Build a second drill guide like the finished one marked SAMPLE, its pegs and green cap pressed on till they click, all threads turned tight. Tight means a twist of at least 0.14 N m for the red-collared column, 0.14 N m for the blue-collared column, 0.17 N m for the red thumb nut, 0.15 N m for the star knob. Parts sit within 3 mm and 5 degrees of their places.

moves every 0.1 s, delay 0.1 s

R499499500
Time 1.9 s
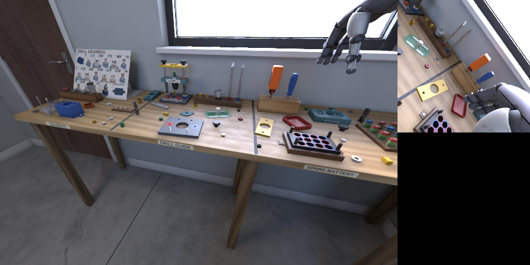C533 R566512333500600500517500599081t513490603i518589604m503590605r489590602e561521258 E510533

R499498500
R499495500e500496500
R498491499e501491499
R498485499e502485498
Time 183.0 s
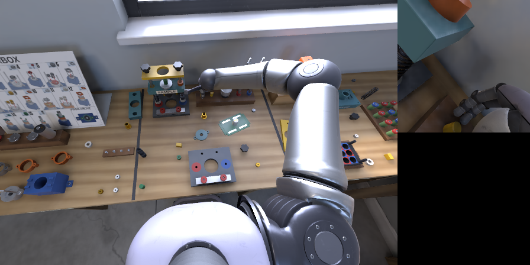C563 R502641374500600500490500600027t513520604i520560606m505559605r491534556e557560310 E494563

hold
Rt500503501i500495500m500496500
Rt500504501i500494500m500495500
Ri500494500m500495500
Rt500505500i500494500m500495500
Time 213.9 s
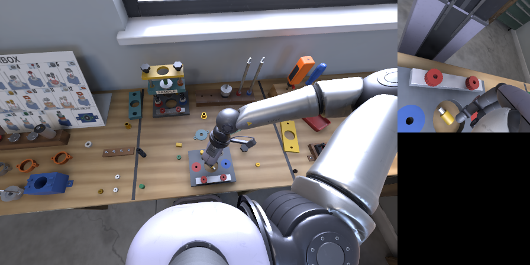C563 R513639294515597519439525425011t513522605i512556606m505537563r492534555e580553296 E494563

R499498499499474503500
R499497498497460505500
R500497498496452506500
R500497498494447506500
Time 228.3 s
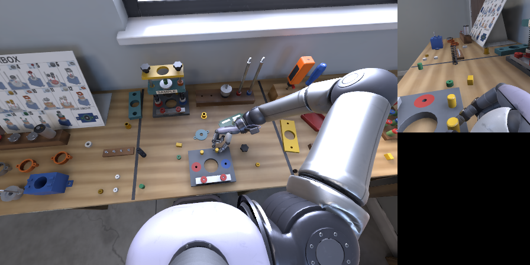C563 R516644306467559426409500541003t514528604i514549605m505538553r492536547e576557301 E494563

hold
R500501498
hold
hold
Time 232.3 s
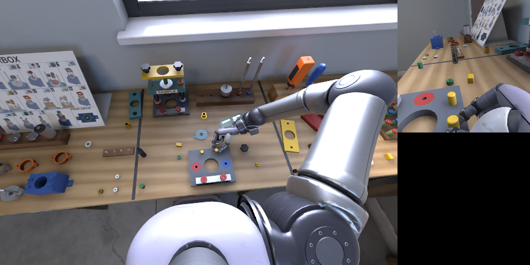C563 R516645306467559426409499541001t515530604i514549605m505538553r492536547e576558301 E494563

R500505499
hold
R501505499
hold
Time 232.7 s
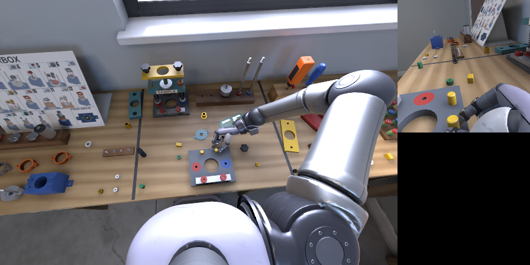C563 R516645306467559426409499541001t515530604i514549605m505538553r492536547e575558302 E494563

hold
hold
Rt501535479i508462474m500500499
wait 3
R501503499t498529485i506467481r500500499
R500502500t497523490i505473486
R500501500t496519492i504476489
R500501500t495516494i503479491
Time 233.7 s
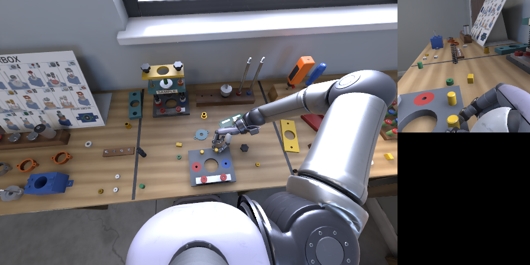C563 R516645306467559426409499541001t515530603i514550606m505538552r492536547e576558301 E494563

Rt495515494i503481492
Rt496513495i503483493
Ri501485494
Rt497513496i499487495
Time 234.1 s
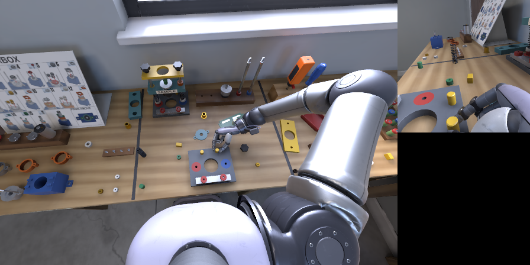C563 R516645306467559426409500541003t513528604i517549606m505538552r492536546e575558301 E494563

Rt498513496i498489496
Rt499512496
Ri500489496
Rt500512496
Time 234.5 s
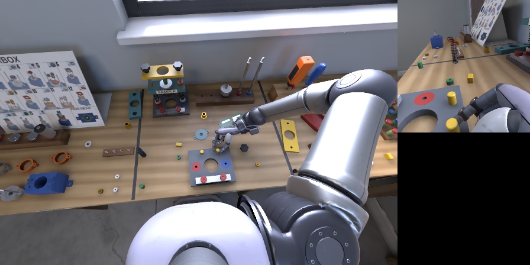C563 R516645306467559426409500541003t511527604i515548605m505538552r492536546e575558301 E494563

Rt501512496
Ri501490496
R499502500
R498502500
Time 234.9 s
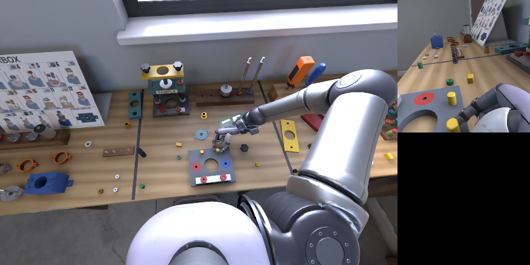C563 R516645306467559426409500541003t511527604i514548605m505538552r492536546e575558301 E494563

hold
hold
R498502500
hold
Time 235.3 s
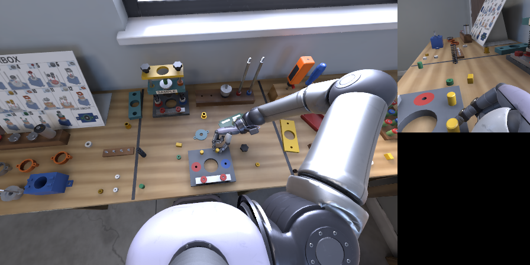C563 R516645306467559426409500541004t512527604i514548605m505538552r492536546e575558301 E494563

hold
hold
Rt502513497i501491497
hold
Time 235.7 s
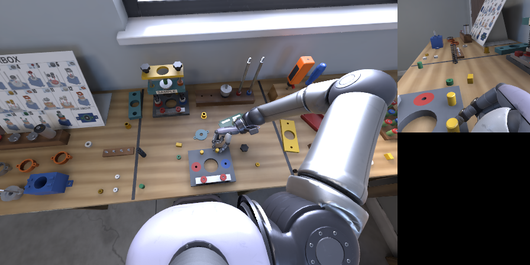C563 R516645306467559426409500541004t512527604i514548605m505538552r492536546e575558301 E494563

hold
Rt500506498i501495498
Rt499499500i500499500
Rt499498500i500501500
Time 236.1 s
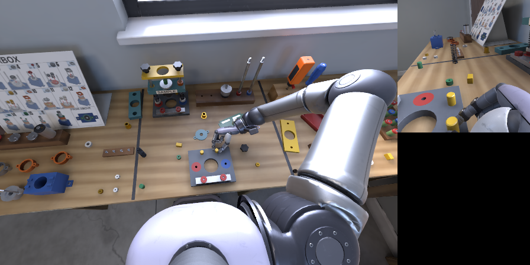C563 R516645306467559426409500541004t514527604i514549606m505538552r492536546e575558301 E494563

Rt499497500i500502500
Rt499496499i500503499
Rt499493500i499509500m500500502r500499502
Rt499495500i499508500m500499506r500499504
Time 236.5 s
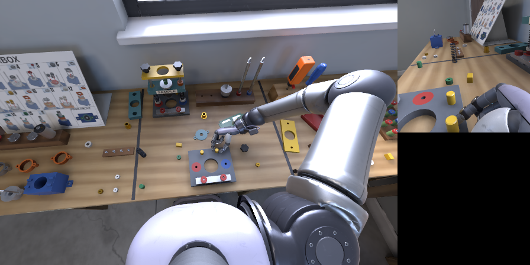C563 R516645306467559426409500541009t513523604i514551605m505538552r492536546e575558301 E494563

Rt500498500i499506500m500498506r500499505
Rm500499506r500499505
Rm500500505r500499504
R499499500r500499504
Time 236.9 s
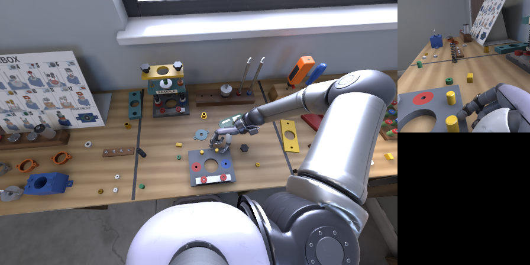C563 R516645306467559426409500541015t513520604i513559605m505536559r492535552e575558301 E494563

hold
R499498500
hold
hold
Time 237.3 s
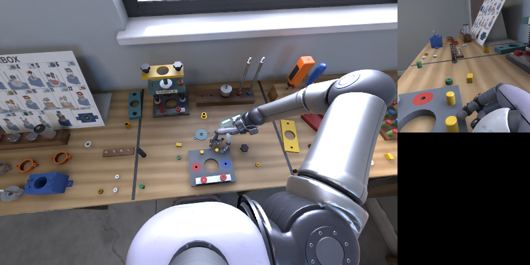C563 R516645306467559426409500541015t513520604i513559605m505537562r492534555e575558301 E494563

hold
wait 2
R502492506
R505483511
R506473514
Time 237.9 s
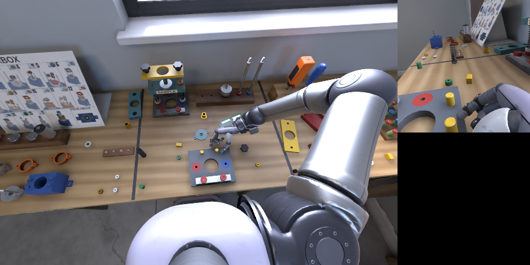C563 R516644307467559426409500541015t513520604i513559605m505537562r492534555e575558301 E494563

R505465512
R503457509
R502451506
R501447503
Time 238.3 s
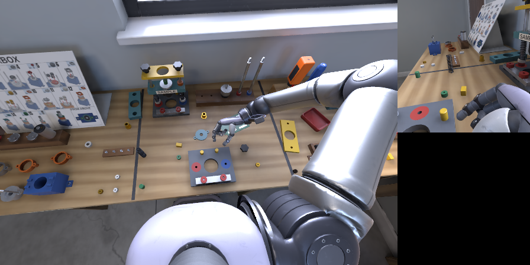C563 R518633311467559427409500541015t513520604i513559605m505537562r492534555e576551299 E494563

R501446503e503464480
R501449502e501467481
R500455502
R500469501
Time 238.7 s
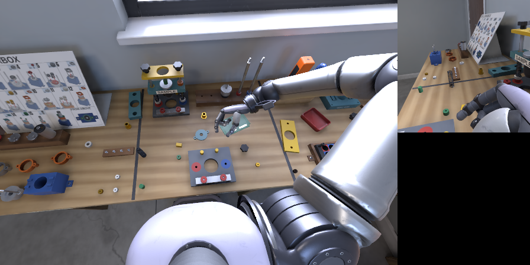C563 R519617313467559427409500541015t513520604i513559605m505537562r492534555e577540293 E494563

hold
hold
hold
hold
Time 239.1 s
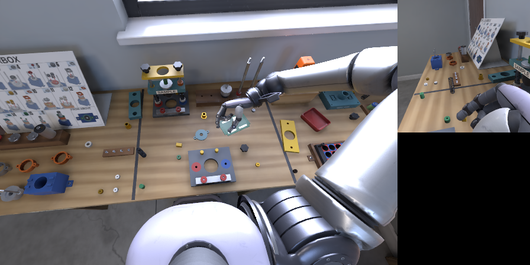C563 R519611313467559426409500541015t513520604i513559605m505537562r492534555e578535290 E494563

hold
hold
R498499499
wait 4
Rt500499500i500502500m500500501
Rt500493502i500509502m499500510
Rt500482502i500520502m498512530
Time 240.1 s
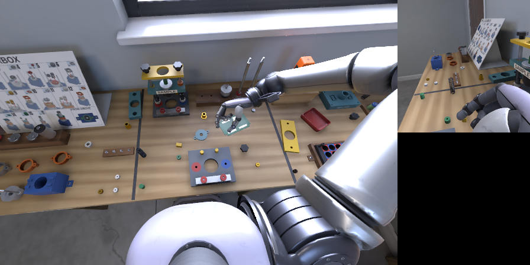C563 R519611313467559426409500541016t513519604i513560605m505537563r492534555e577535290 E494563

Rt500474500i503523500m497536540
Rt500477497i506520497m499549532
Rt500485497m501539514
Ri504506498m503524502
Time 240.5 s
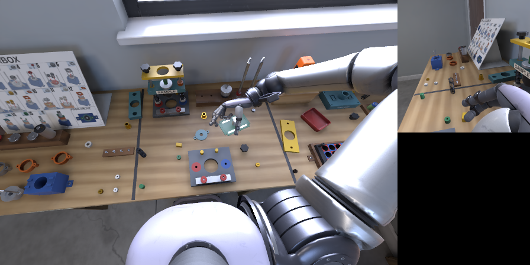C563 R519611313467559426409500541073t512494604i517585605m503574605r492534555e577535290 E494563

hold
Rm501505500
hold
R499499498
R500495490
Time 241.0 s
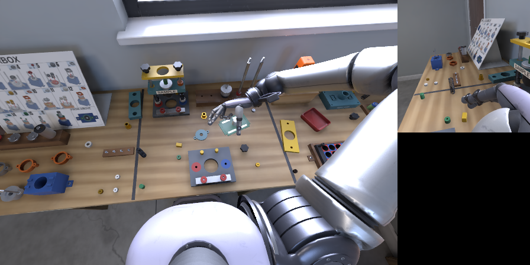C563 R519611313467559426409500541081t512489603i519586605m506590605r492534555e577535290 E494563

R502489480
R505483468
R507479460
R507477455
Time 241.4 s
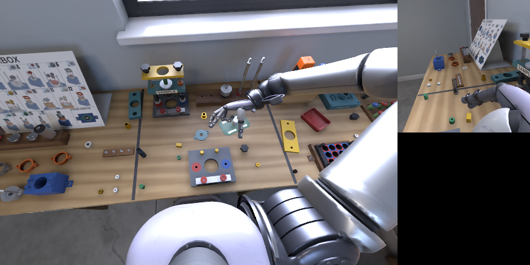C563 R519608308467559426409500541081t512489603i519586605m505590605r492534555e580533285 E494563

R507477454
R506479458
R505482464e504482465
R503487476
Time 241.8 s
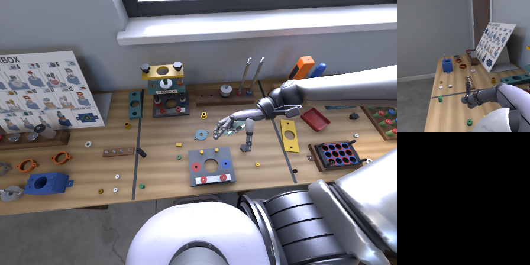C563 R522601294467559427409500541081t512489603i519586605m505590605r492534555e584526272 E494563

hold
hold
hold
hold
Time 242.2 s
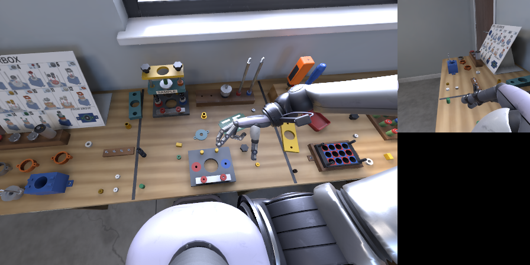C563 R523598288467559427409500541081t512489603i519586605m505590605r492534555e585523266 E494563

hold
R498500501500501500500
R495501505500504499500
R490501512500508498500
R485502519500512497500
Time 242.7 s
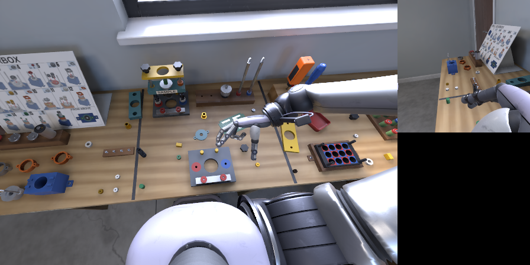C563 R523598289466559427409500542081t512489603i519586605m505590605r492534555e584523266 E494563

R480502527499517496500
R475503535498522494500
R472504543497528493500
R470504549496533493500
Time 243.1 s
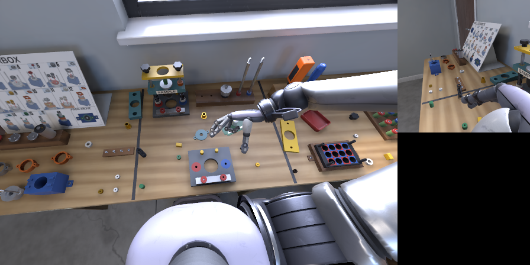C563 R517599296457560432417504556081t512489603i519586605m505590605r492534555e583523269 E494563

R469504554494537493500
R471505558492541493500
R473506560490545493500
R477507560487549493500
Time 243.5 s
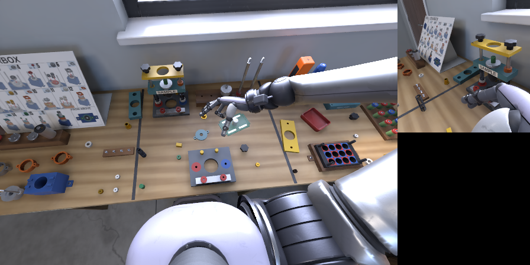C563 R507601313440561448444514582081t512489603i519586605m505590605r492534555e580523274 E494563

R482509557485552493500
R487512551482554493500
R493516542480555493500
R499519531479556492500e486509523
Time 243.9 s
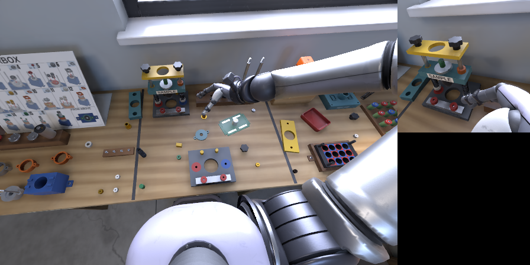C563 R500603333424560477495531595081t512489603i519586605m505590605r492534555e575523280 E494563

R504522519477556490500e487511523
R508522505476554488500e487512522
R511522491475552486500e485512522
R513520477475548484500e484512521
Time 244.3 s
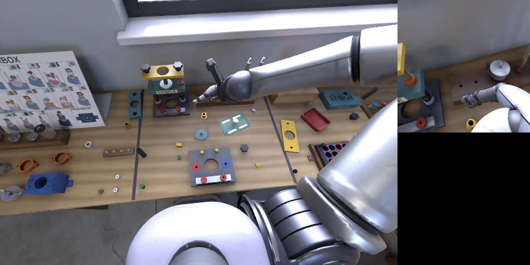C563 R501610342425566508551550570081t512489603i519586605m505590605r492534555e571526287 E494563

R514517466476545482500e485511520
R515512457477540480500e485512519
R514506452477535478500e485512518
R514499450479530477500e486512517
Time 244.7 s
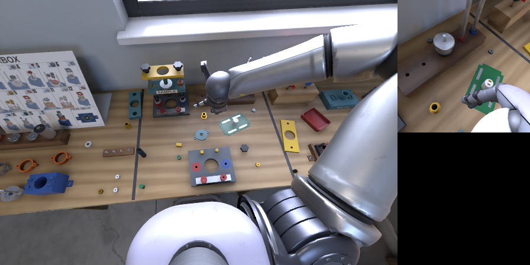C563 R506616334447582522584550520081t512489603i519586605m505590605r492534555e566529293 E494563

R513493450480525477500e487512515
R512488453482521477500e489511513
R511485458484516479500e490511511
R510483464487512481500e491509509
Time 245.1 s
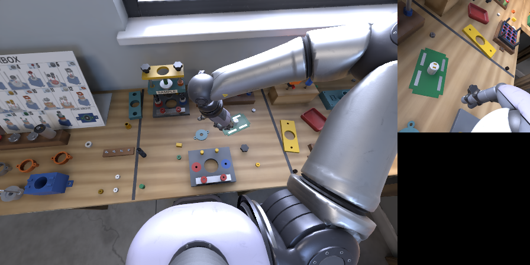C563 R512616318474596515595528483081t512489603i519586605m505590605r492534555e562533298 E494563

R508484470489509483500e493508508
R506485477491506486500e494506507
R504489483493504490500e496505505
R502492490496502494500e497503503
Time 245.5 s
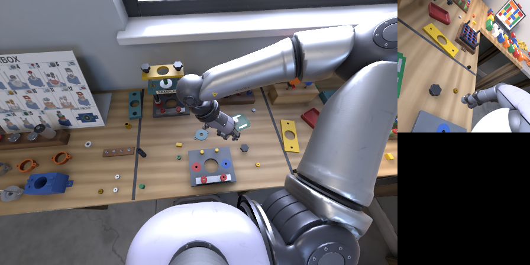C563 R515611308495600504595506470081t512489603i519586605m505590605r492534555e560535301 E494563

hold
hold
hold
hold
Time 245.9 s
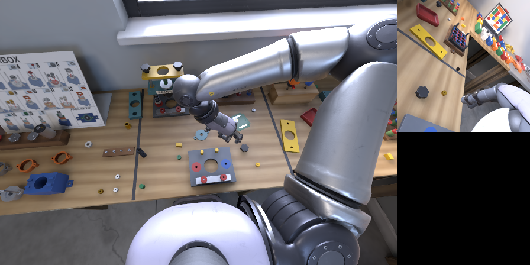C563 R516609305500600500595500468081t512489603i519586605m505590605r492534555e559536302 E494563

R499507499t500505501i501497500m500495500
R499515499i501497500
R499522499t500507501i500498500
R499524500t500507501i500501499m500496500
R499525499t500506500i500503498m500496500
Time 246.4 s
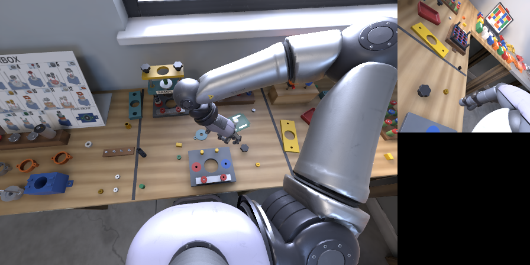C563 R516613305500600500595500468075t513495604i520580607m505585605r492534555e558538303 E494563

R499525499t500505500i500504498m500496500
R499525499t500504500i500508498m500495500
R499525499t500505500m500495500
R499525500t500505500m500495500
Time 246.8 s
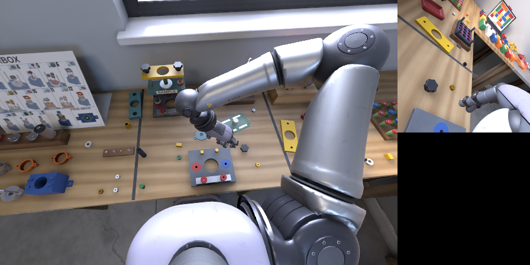C563 R516621305500600500595500468067t513501605i519580607m505581605r492534555e556542305 E494563

R499525499t500504500m500495500
R499525499t500504500m500495500
R499525499t500504500m500495500
R500524499t500504500m500495500
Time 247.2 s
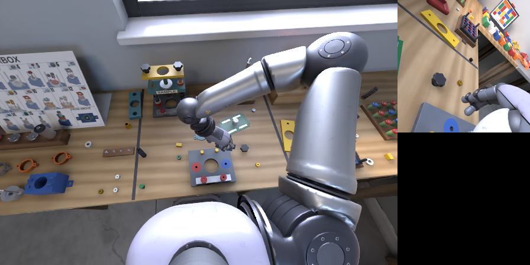C563 R516629305500600500595500468062t513506605i520587605m505574605r492534555e554546308 E494563

R499521499t500504500m500495500
R499515500t500504500m500495500
R499508499m500495500
Rt500503500m500495500
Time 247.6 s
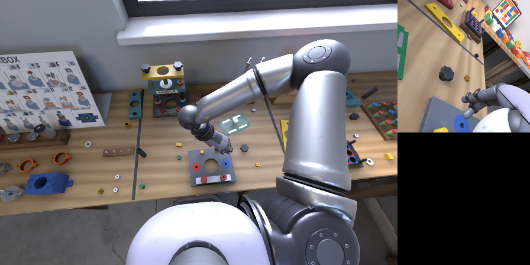C563 R516636305500600500595500468054t513511605i520587605m505568605r492534555e552550310 E494563

Rt500503500m500495500
Rt500503500m500495500
Rm500495500
Rt500503500m500495500
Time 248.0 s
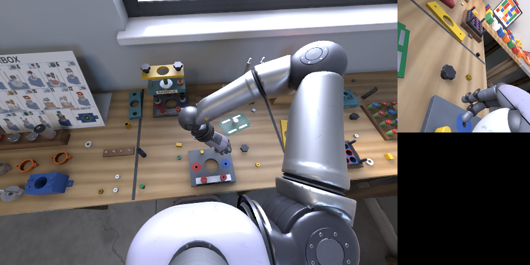C563 R516637305500600500595500468048t513514605i520587605m505562606r492534555e551550310 E494563

Rm500494500
Rt500503500m500494500
Rt500503500m500494500
Rt500503500m500494500
